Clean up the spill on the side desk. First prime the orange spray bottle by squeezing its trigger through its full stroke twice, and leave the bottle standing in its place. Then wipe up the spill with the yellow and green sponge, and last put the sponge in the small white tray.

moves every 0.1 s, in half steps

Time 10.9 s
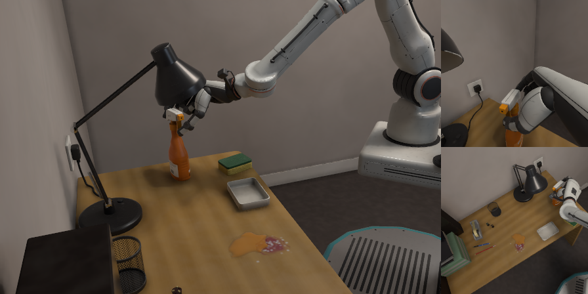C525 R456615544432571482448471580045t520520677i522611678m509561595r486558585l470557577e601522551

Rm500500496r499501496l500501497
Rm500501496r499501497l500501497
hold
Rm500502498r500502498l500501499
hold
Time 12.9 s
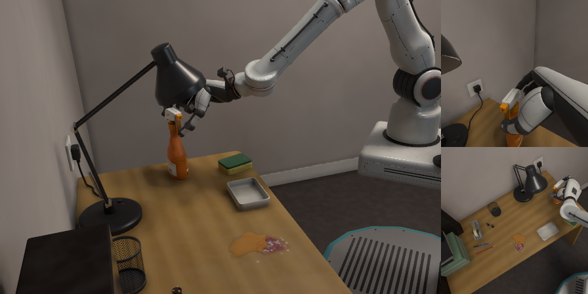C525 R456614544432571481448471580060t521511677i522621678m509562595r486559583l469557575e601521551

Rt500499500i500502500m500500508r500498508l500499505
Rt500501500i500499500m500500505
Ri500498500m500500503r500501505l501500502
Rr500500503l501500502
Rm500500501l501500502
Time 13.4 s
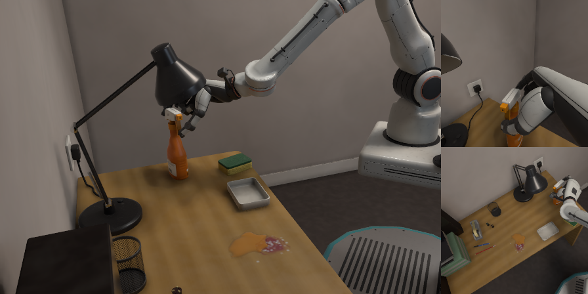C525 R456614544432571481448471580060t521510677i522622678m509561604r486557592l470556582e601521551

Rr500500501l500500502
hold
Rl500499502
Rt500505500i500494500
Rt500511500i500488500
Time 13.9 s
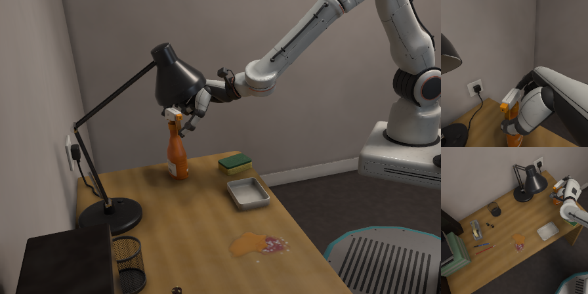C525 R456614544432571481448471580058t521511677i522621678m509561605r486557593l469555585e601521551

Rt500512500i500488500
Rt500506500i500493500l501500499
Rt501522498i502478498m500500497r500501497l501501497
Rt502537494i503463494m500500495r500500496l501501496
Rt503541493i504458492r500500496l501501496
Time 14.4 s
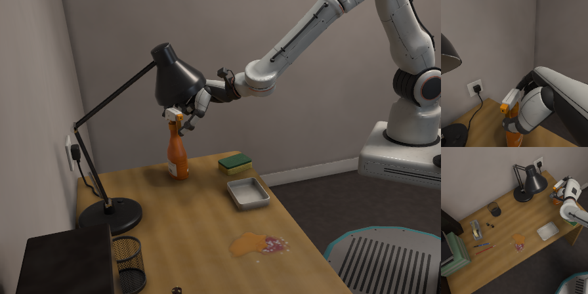C525 R456615544432571482448471580047t518519676i522613678m509561602r486557591l470556582e601522551

Rt507543491i504458490m500500495r500500496l501501496
Rt507543490i504458490m500500496r500500496l501501497
Rt507543490m500500496r499501496l500501497
Rm500500496r499501496l500500497
Rm500500496r500501496l500501497
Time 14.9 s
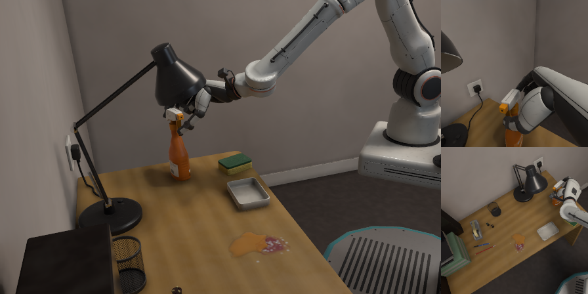C525 R456615544432571482448471580044t520521676i521612678m509562595r486558584l470558576e601522551

Rm500500496r500501496l500501497
Rt503522497i503478497m500500499r500500499l500500499
Rt499500500i500499500m500500503r500499502l500499502
Rt499499500i500501500m500500503
Rt499500500i499501500
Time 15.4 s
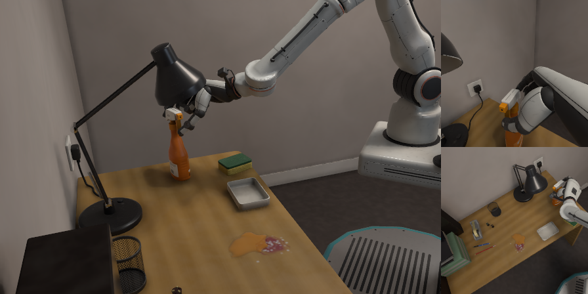C525 R456614544432571481448471580053t521515677i520616678m509561594r486557584l469557576e601521551

Rt499503500i501499500
Rt499503500i500498500
Rt500497500i501504500m500500504r500499503l501500502
Rt500496500i501507500m500500507r500500505l501499506
Ri501507500m500500508r500500506
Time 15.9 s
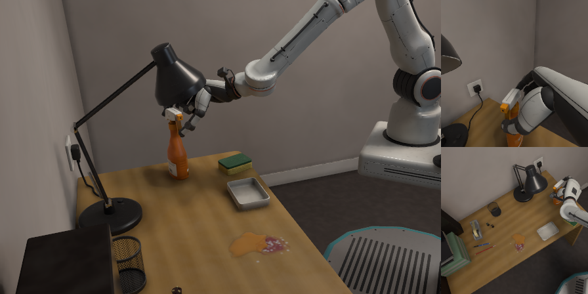C525 R456614544432571481448471580059t521511677i521622678m509561599r486557587l470557579e601521551

Rt501499500i500501500m500500506r499501505l500499505
Ri500497500r500500503
Rt501501500r500500503
Rt500501500m500501501l501500501
hold
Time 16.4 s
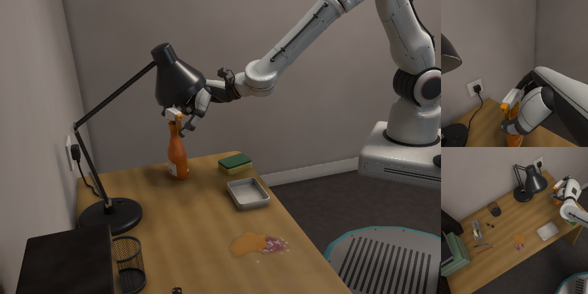C525 R456614544432571481448471580060t521510677i521622678m509562605r486557593l470556584e601521551

hold
R524476506t500495500i500505500
R545452511
R554440514
R552456513501500497500t500499500
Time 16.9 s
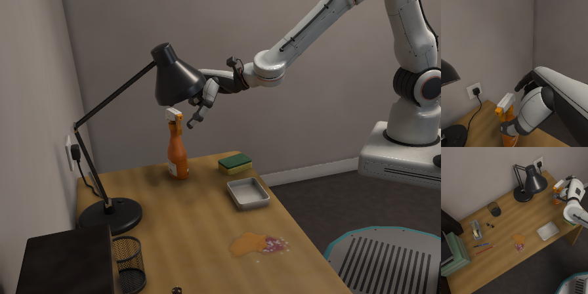C525 R464607546432571481448471580067t521506677i521627678m509562605r486557594l470556584e611517553

R549506506499500485500
R548558497494498472500
R548582491490494467500
R553580487488492468500
R558572479487492471500
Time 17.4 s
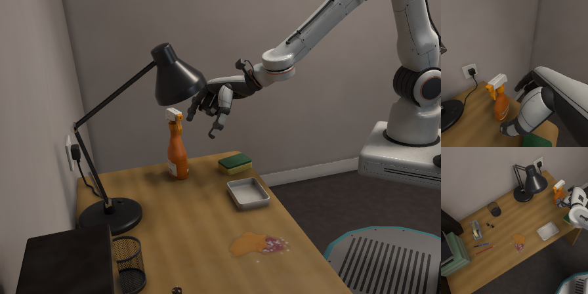C525 R478621545449583475441488580068t521506677i521627678m509562605r486557594l470556584e615515555

R559568470485490471500
R557562462484486474500
R555556459481484477500
R550544456479486482500
R540530458479486489500
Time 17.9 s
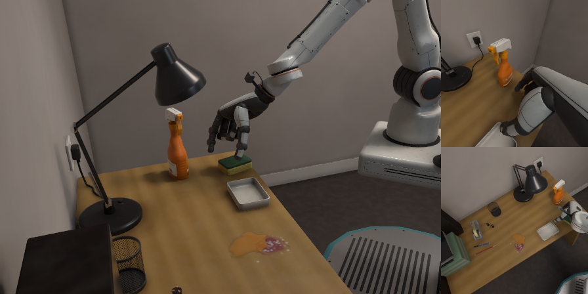C525 R494637533472586457433515572068t521506677i521627678m509562605r486557594l470556584e616515555

R533522462480488492500
R523512470482492498500
R518508472485492501500
R511502479487494505500
R507500485486498509500
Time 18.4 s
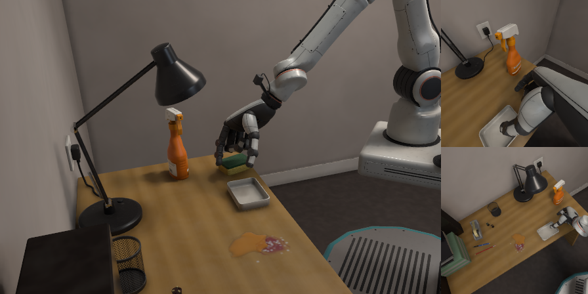C525 R500640524477578442427526564068t521506677i521627678m509562605r486557594l470556584e616515556

R502494495488500513500
R499494509493504515500
R494494519497508516500
R493496532502512516500
R494496547505516515500
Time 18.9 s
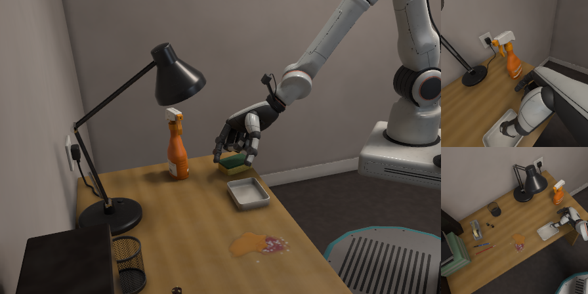C525 R498639526465571439427520565068t521506677i521627678m509562605r486557594l470556584e617515557

R499500556509518512500
R503504567512522510500
R508510576517524507500
R518514585520526503500
R527518586521526499500
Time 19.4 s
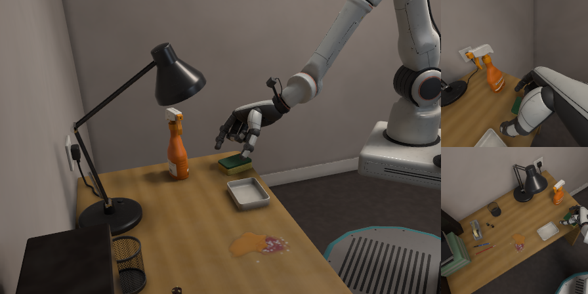C525 R498641546449575457440505580068t521506677i521627678m509562605r486557594l470556584e618514557

R521514558514518497500
hold
R501502502502502499500
hold
R502500499t500502500i500497500
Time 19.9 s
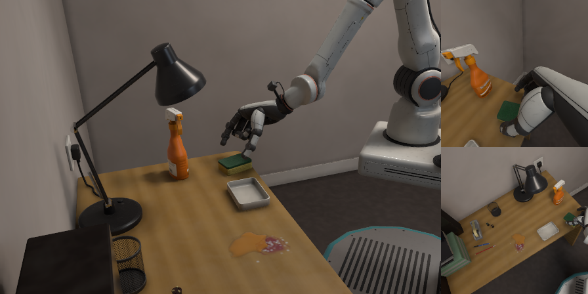C525 R501643553447578466446501584068t521506677i521627678m509562605r486557594l470556584e617514558

R503518497500502500500t500507500i500492500
R505540496500504500500t500512500i500487500
R506550498501504502500t500511500i500488500
R504548501t500510500i500488500
R502530499t500510500i500488500
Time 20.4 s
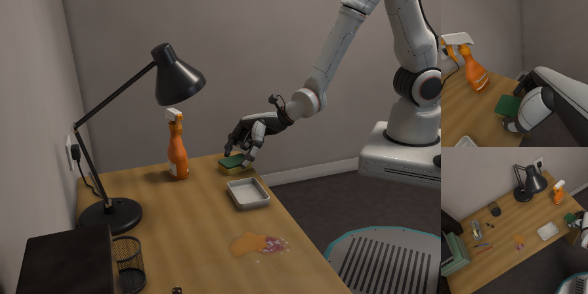C525 R501653553446578467448500585046t521519677i521611678m509562605r486557594l470556584e608518555

Rt500509500i500488500
Rt500510500i500488500
Rt500510500i500494500
R503498501t500512500i500497500
Rt500504499i500493499
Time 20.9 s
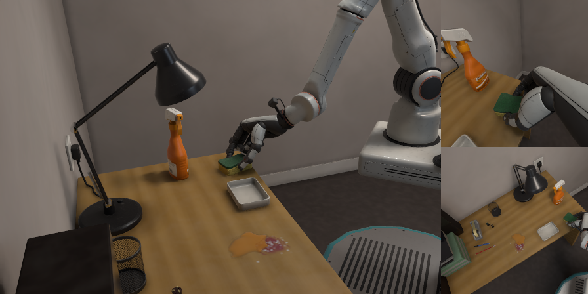C525 R501654553446578467448500585030t521530677i521601679m509562605r486557594l470556584e607518555

Rt500507498i501488498m500500497r500500497l500500498
Rt501511497i502483497m500499495r500500496l500500496
Rr500500496l501500496
Rm500500495r500500496l501501496
Rm500500495r500500496l501501496
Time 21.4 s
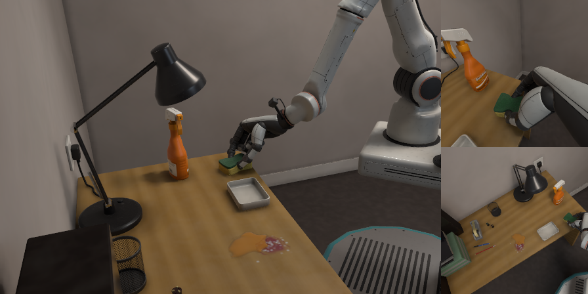C525 R501654553446578467448500585021t522534676i522592678m509561599r486557589l470556580e607518555

Rt500508499m500500496r500501496
Rt500508499m500500496r500501496l500501497
R501500502t500509499i500491498m500500496r499501496l500501497
Rm500500496r499501496l500501497
Ri501491498m500501497l500501497
